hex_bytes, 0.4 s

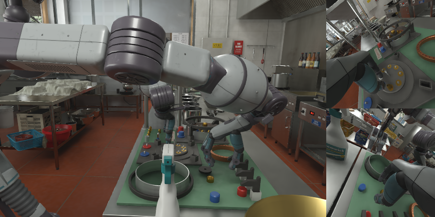R 198 344 700, -2 100 0, -94 -2 35, 45, tips 22 25 153, 30 91 155, 6 91 154. L 29 372 990, 1 100 3, -8 3 -100, 4, tips 21 -39 152, 24 -72 155, 9 -56 79. Camera 466, 0 22 97, 100 -1 0

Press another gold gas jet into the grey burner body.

7945B38208057DCD7A9EA80080080080080080080080080062A32B7B9808809A52D9E80E84B80E7F678C7FF80180F87D
